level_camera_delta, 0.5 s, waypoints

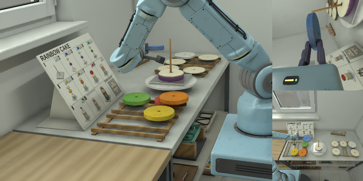R 17 349 1524, 37 9 92, 0 100 -10, 17. Base. Camera 570, -2 31 95, 100 5 0

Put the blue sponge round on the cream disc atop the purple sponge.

R582472636508520502499 B500500500
